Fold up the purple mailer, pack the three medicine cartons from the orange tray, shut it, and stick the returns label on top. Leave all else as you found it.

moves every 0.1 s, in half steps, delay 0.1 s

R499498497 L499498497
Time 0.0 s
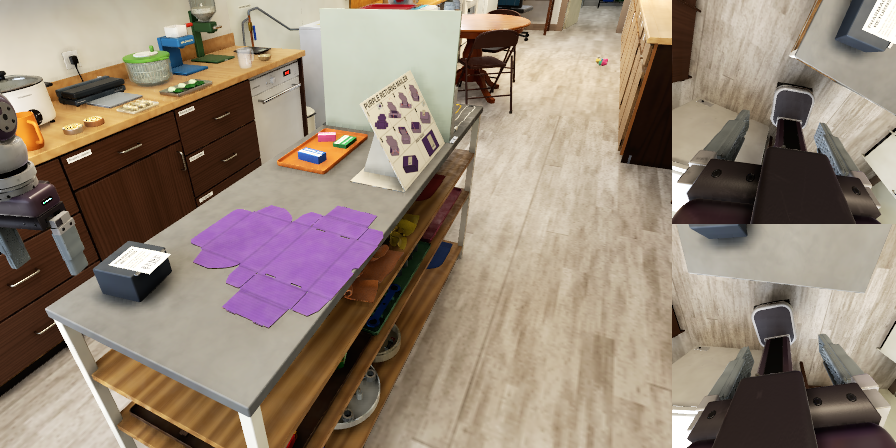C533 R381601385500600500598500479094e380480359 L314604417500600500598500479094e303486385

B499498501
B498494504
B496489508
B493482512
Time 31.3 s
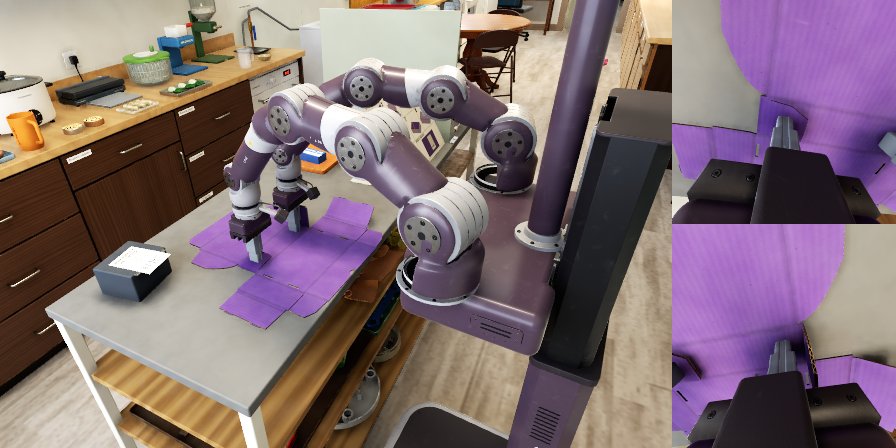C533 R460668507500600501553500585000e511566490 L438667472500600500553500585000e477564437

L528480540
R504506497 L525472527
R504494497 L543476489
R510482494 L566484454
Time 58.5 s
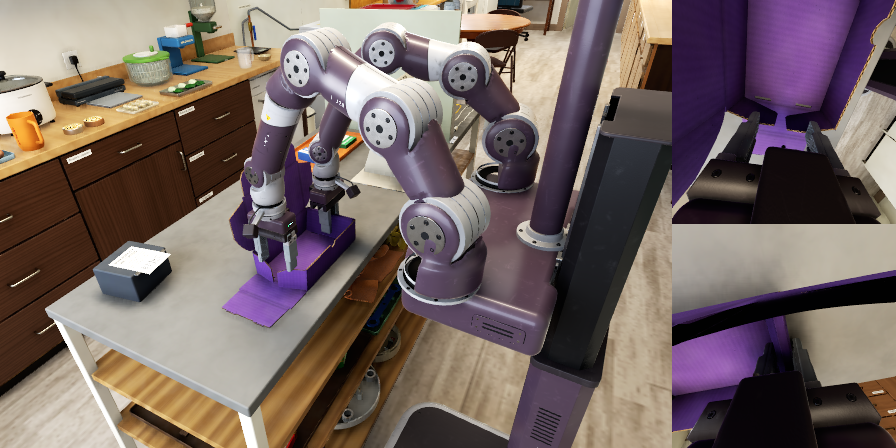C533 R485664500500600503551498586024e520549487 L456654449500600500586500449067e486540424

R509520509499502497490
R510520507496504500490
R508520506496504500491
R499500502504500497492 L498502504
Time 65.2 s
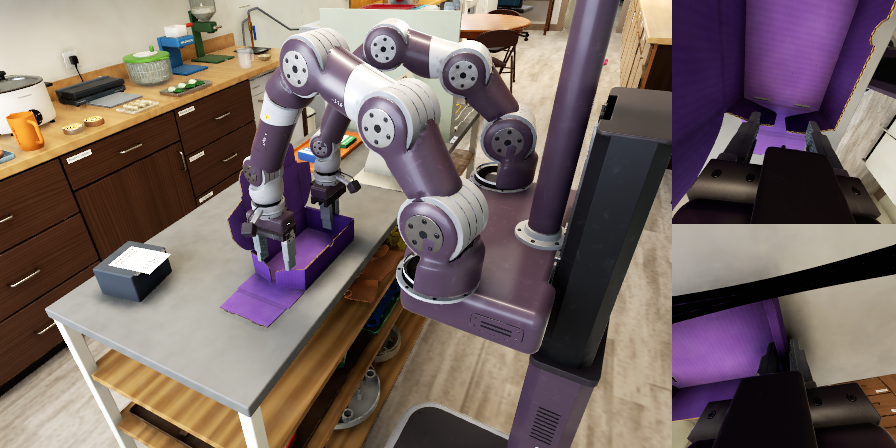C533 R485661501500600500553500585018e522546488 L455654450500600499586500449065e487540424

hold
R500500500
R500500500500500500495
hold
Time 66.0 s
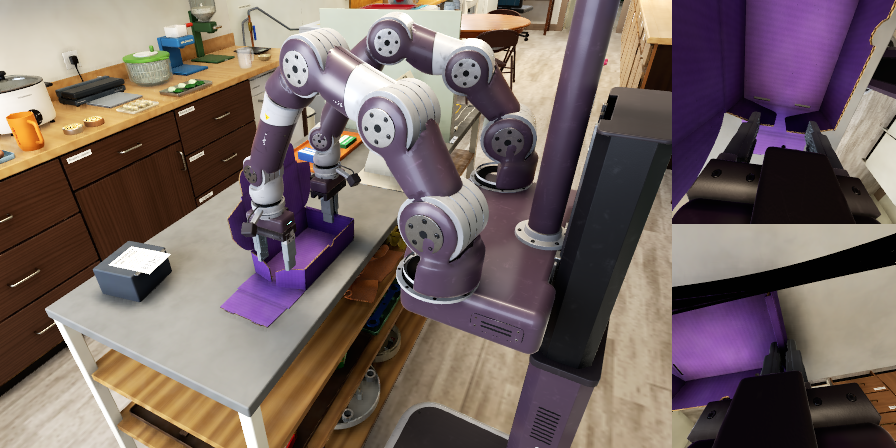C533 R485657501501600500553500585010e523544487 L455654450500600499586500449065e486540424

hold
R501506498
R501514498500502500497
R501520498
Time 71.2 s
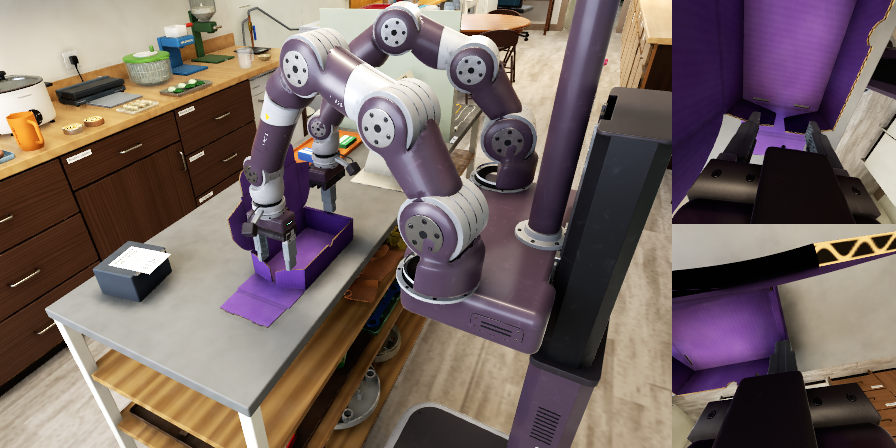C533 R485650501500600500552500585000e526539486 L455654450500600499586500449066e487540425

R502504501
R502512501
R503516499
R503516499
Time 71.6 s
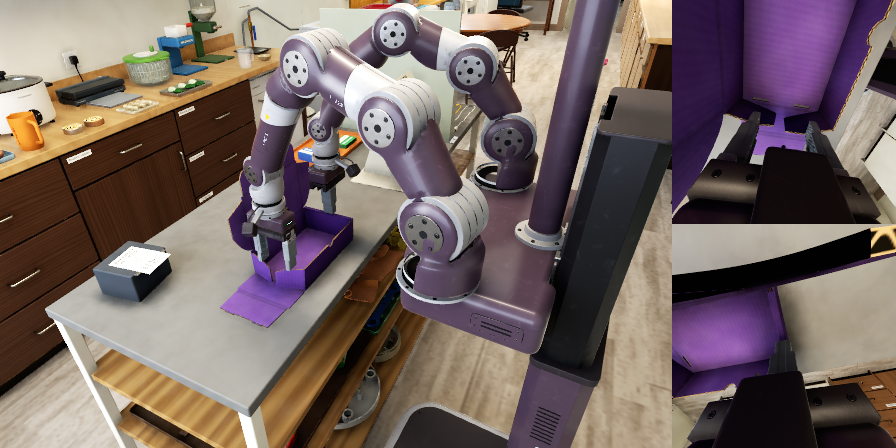C533 R485652501500600500552500585000e526540486 L455654450500600499586500449066e487540425

R501512498
R501516498
R502518501
hold
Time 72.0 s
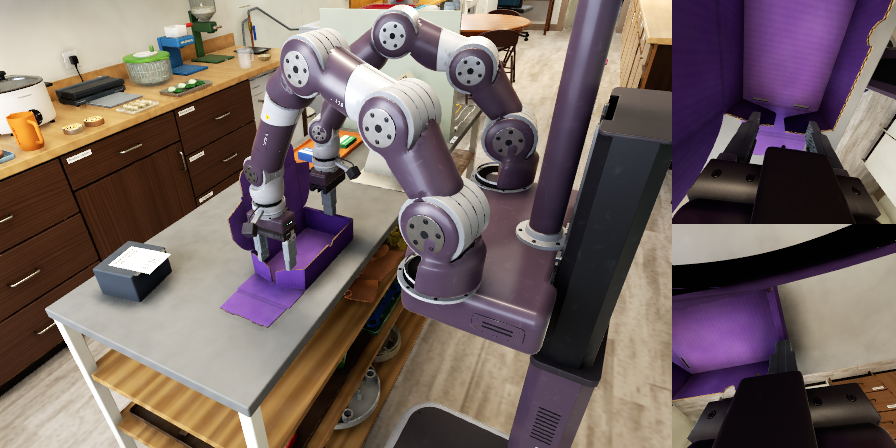C533 R485652501500600500552500585000e525541486 L455654450500600500586500449066e486540425

hold
R504506502 L502490490500490500495
R505494504498500499534 L495470478500478500500
R503492504 L477470460502452501495
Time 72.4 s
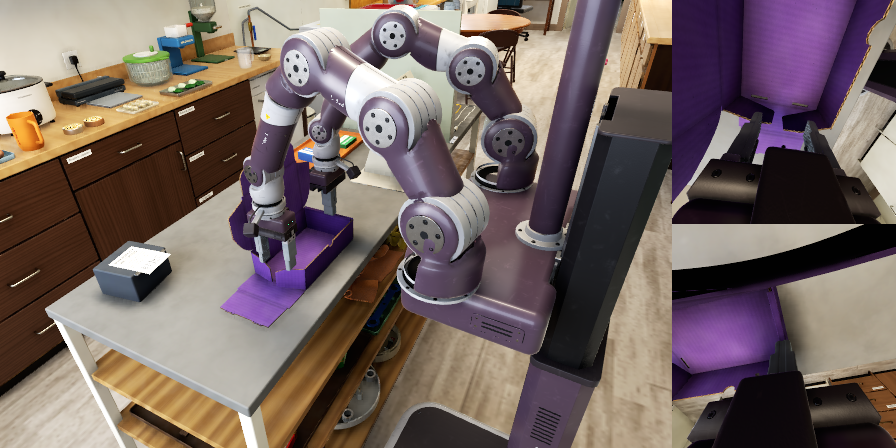C533 R485652501500600500552500585000e525541486 L455653449500600499588499453061e487540424

R504494500500500500526 L467488440502428501500
L460504430500416500495
R502502496 L460514430500414500500
R501520498 L462524435497414501495
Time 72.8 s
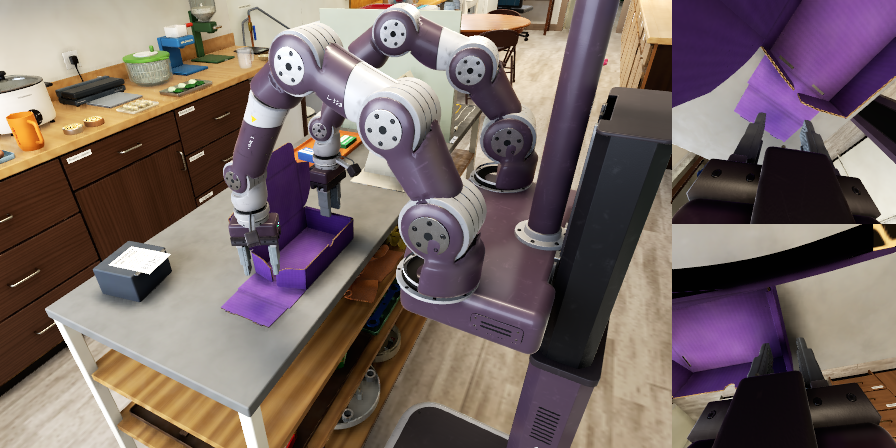C533 R486651502500600500552500585036e526540487 L448651436501600501600499504051e484537416

R502536501 L464534441497416501500
R502532501 L465546443497416501495
R503520499502502501464 L468552447499416502500
R503508499 L473546454499426502495
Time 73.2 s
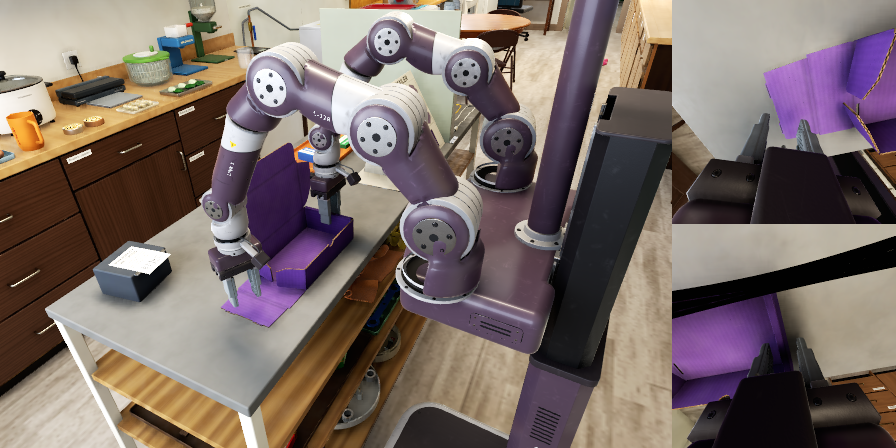C533 R485657502501600500552500585035e524544488 L440659424501600500578499562041e476542410

R503502499499500502500 L480538464499442502500
L490532480499468502495
L498528495
L502522501500498500495
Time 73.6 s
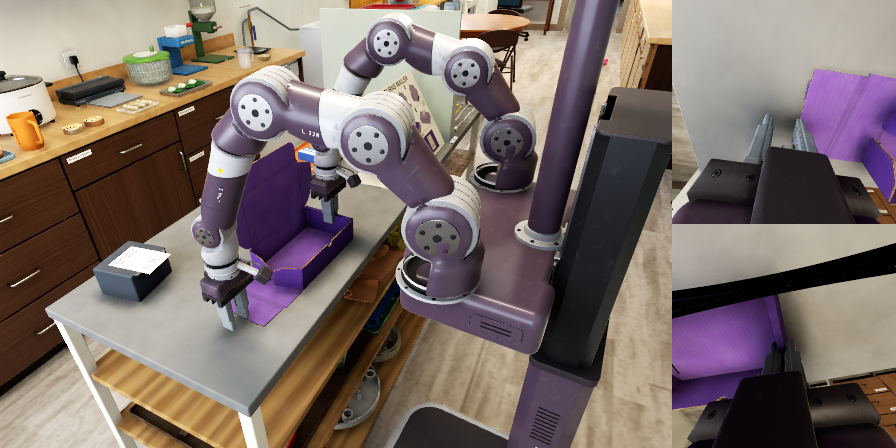C533 R485658501500600500553500585008e523545488 L436667417500600500552500585031e470549407

R502502501 L504516502
L504512502500500500495
hold
L501512498499502502495
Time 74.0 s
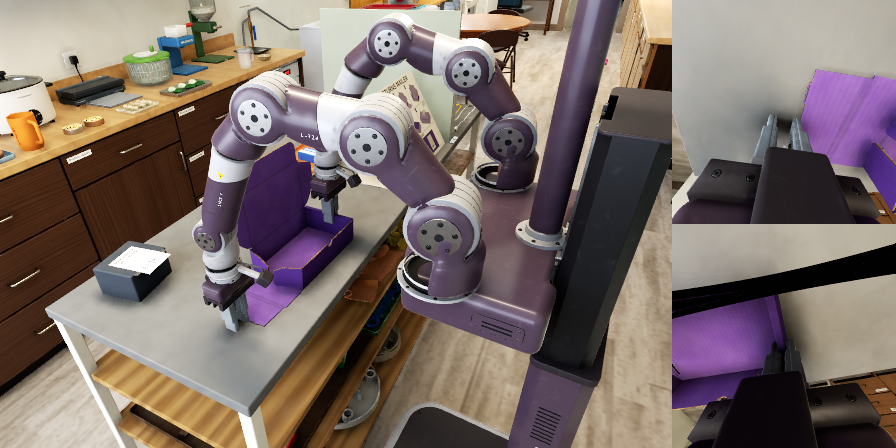C533 R486658501500600499553501585008e523545488 L436669418501600500552499586020e469552407

hold
L500512496499500502495
hold
L500508496496500503497
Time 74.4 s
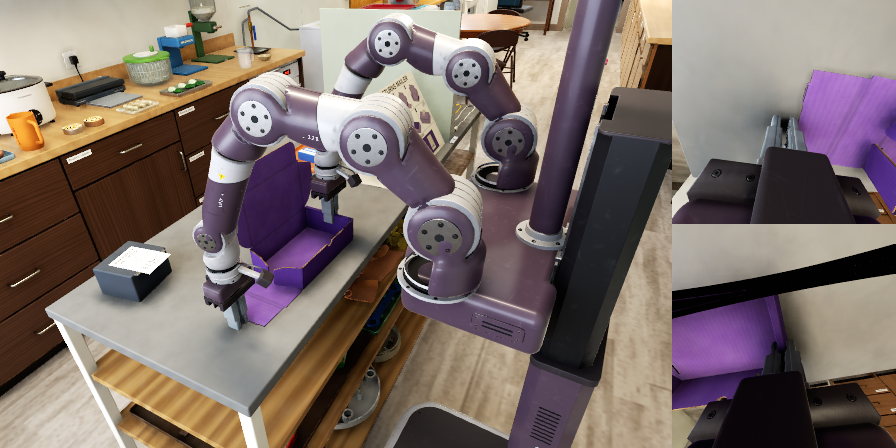C533 R486658502500600499553501585008e523545488 L436669418501600501552499586010e469552407

hold
L501508498500502500497
hold
R500498500 L500498500500500500505
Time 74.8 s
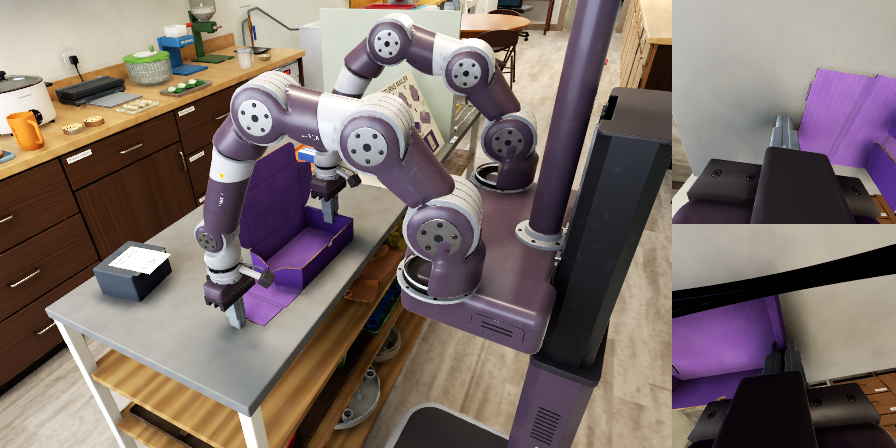C533 R486658502500600500553500585008e523545488 L436669418500600500551500586000e469552407

hold
hold
hold
hold
R505498498 L501492498
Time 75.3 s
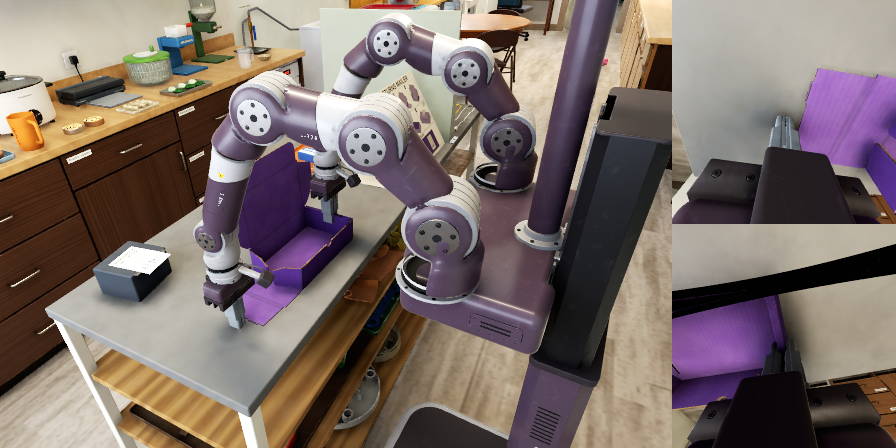C533 R485658502500600500553500585008e523545488 L436669418500600500551500586000e469551407

L501484498
L501478498
L501482498500502500500
R503498499 L501494498
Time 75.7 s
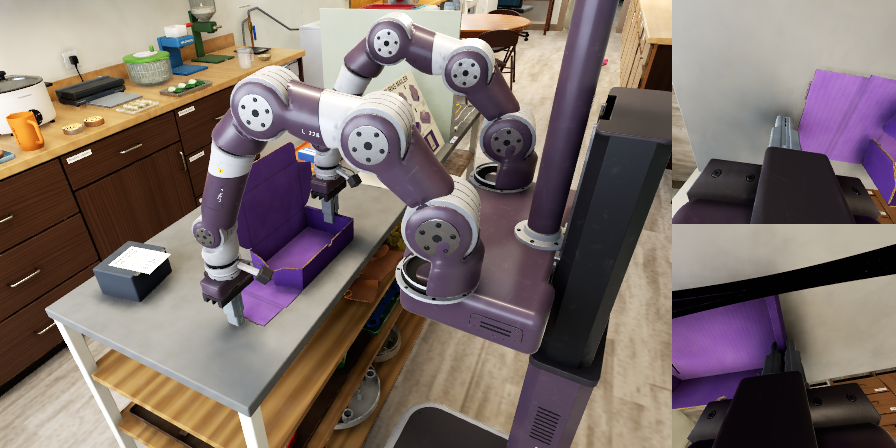C533 R486658501500600500553500585008e524544488 L436666418500600500552500586000e470549407

L502506501
L502512501
L502512501
L504510502
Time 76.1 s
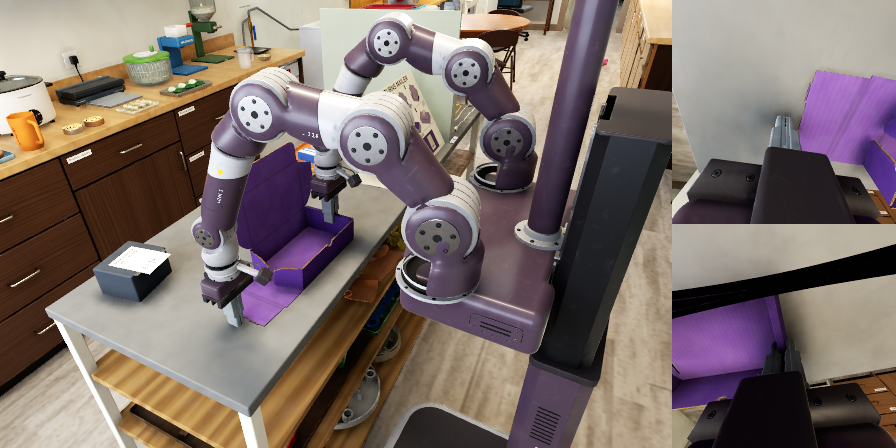C533 R486658501500600500553500585008e524544488 L436668418500600500552500585000e470550407

R502500501 L504508502
L503508499
R503502499 L503506499
R503502499 L503506499
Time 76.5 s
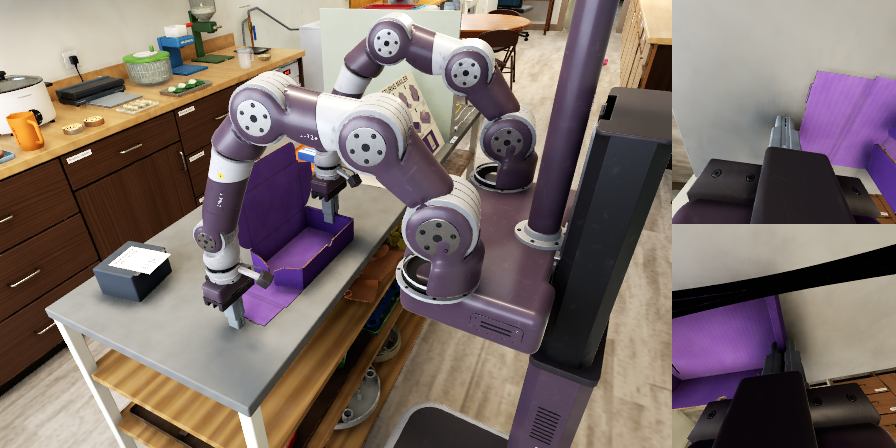C533 R486658502500600500553500585008e524544488 L436669418500600500552500585000e469552407

L503506499500500500500
hold
hold
L499504517500502500500
L498502532
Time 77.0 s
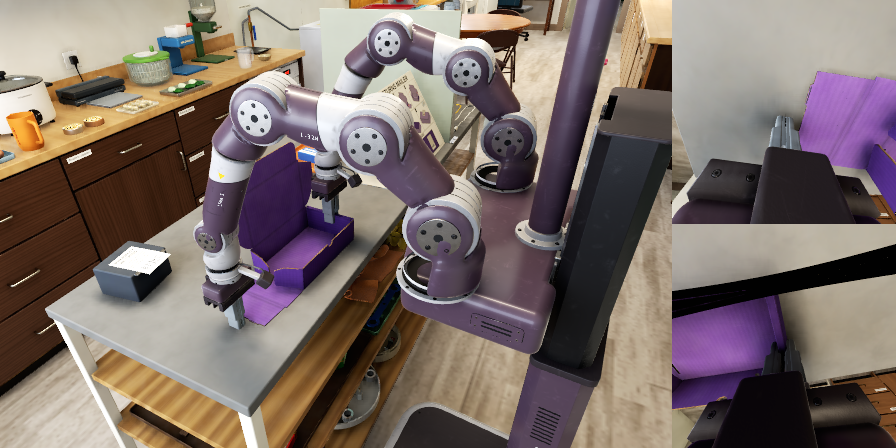C533 R486658501500600500553500585008e523545488 L436669418500600500552500585000e469552407

L502502532500502500500
R502500501 L499498502500500500500
R502500501
hold
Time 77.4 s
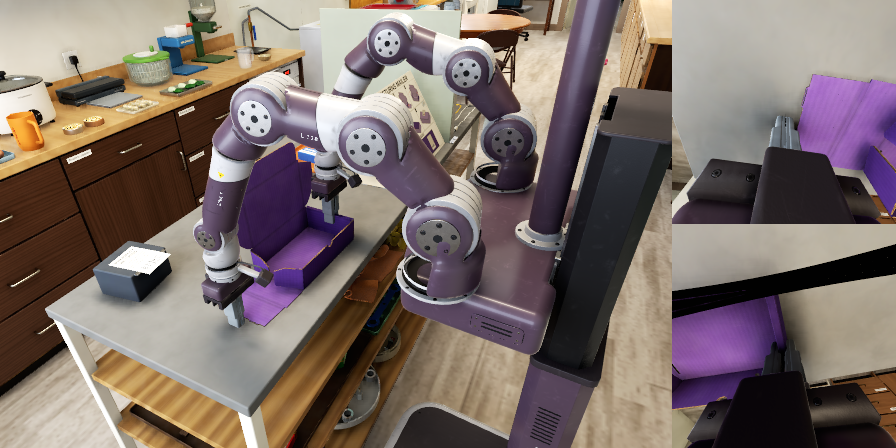C533 R486658501500600500553500585008e523545488 L435669419500600500553500585000e469552408

hold
hold
R502500501 L506502496
R500502500 L508506493
R500502500 L507506499
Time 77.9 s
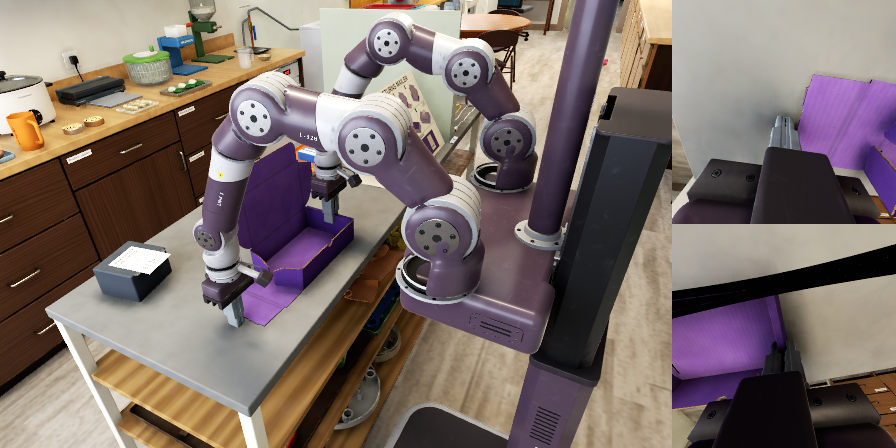C533 R486658502500600500553500585008e524544488 L435669419500600500553500585000e469552408

L505504509
L503504517500502500500
L500502522
R501502503 L499502520
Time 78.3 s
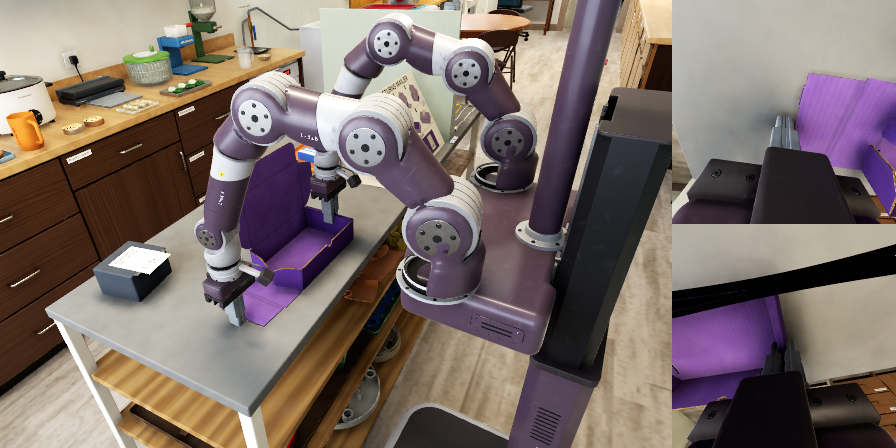C533 R486658501500600500553500585008e523545488 L436669420500600500553500585000e469552409

L502504514
L506504512
L507504512
L507504512
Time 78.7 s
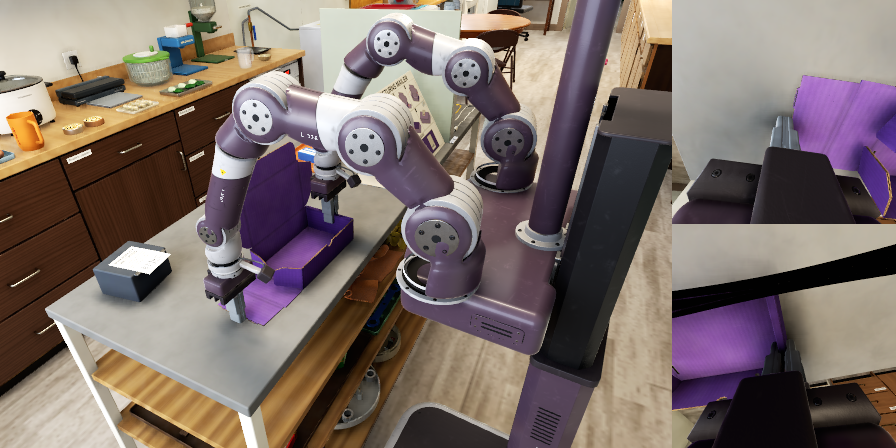C533 R486658502500600500553500585008e523545488 L435669422499600499553501585000e469552410

L507502512
L507496512
L510486511504500497500
L512472512510500494500
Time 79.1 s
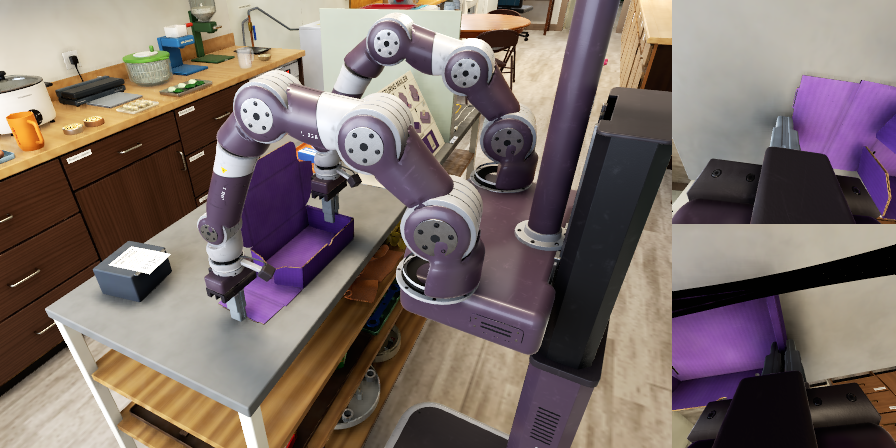C533 R486658502501600500553499585008e523545488 L436669423499600499554501584000e470552411

L513462515516500490500
L516458518522500486500
L519460525526500483500
L525462532526500482500
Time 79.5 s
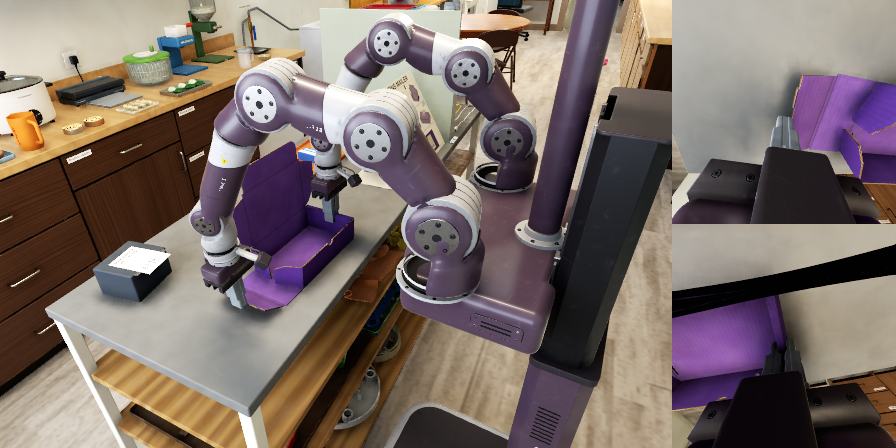C533 R486658503501600501553499585008e523545488 L437661426505599510553489584000e471547408

L529464541529500481500
L533474547523500484500
L534480549517500488500
L533490547513500491500
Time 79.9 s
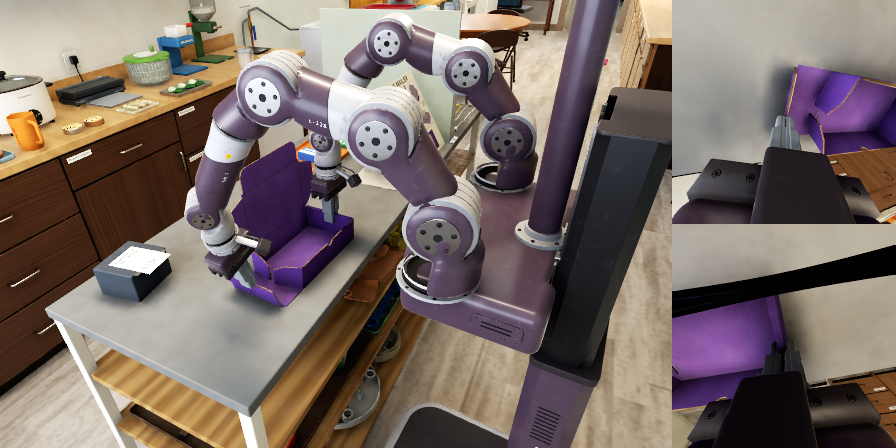C533 R486658502500600500553500585008e523545488 L443654434516595526551469580000e473544406

L521498530509500495500
L489500477499500502500
L454504425488500507500
L443526406481500513500
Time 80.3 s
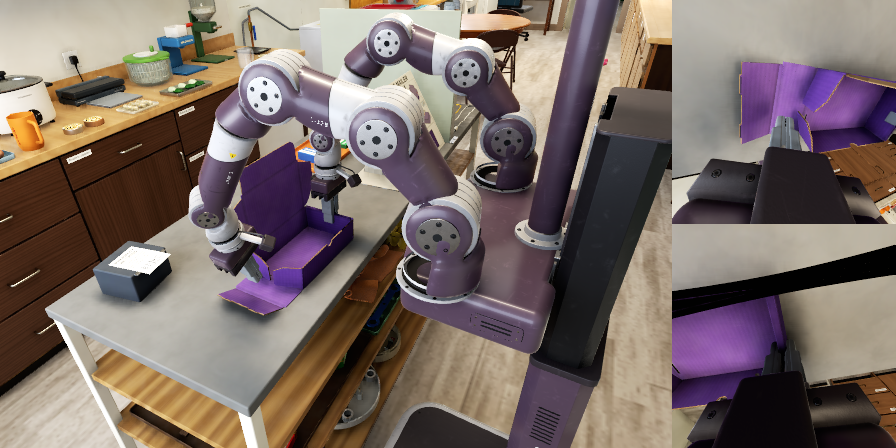C533 R486658502500600499553501585008e523545488 L443654435517594528551467580000e473544406

L447546415478500514500
L468534451484500510500
L490512484
hold
